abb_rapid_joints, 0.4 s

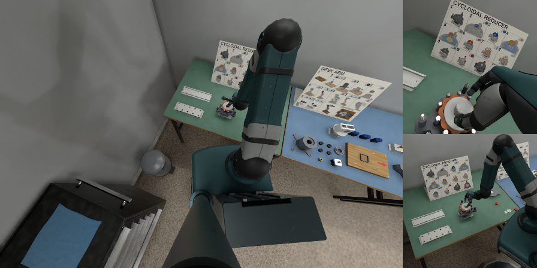R joints 11 47 130 -37 29, 519 -59 142, 16 27 -95, 83 -56 -1, 27, tips 15 18 124, 15 77 125, 6 43 74. Torso joints 801. Base. Camera -4 169 926, 36 -2 -93, -7 -100 0
MoveAbsJ [11.0,46.9,130.1,-36.9,29.1], vmax, fine, tool0;
g_MoveTo 27.3;
Set_thumb [14.9,17.6,124.5];
Set_index [15.5,76.5,124.9];
Set_middle [6.2,43.2,74.1];
Set_torso [801.0];
Set_base [0.0,0.0,0.0];

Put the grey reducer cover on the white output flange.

MoveAbsJ [11.1,45.1,130.8,-35.8,29.0], vmax, fine, tool0;
g_MoveTo 27.5;
Set_thumb [15.0,17.7,124.5];
Set_index [15.5,76.3,124.9];
Set_middle [6.3,43.2,74.3];
Set_base [-0.1,0.0,0.0];
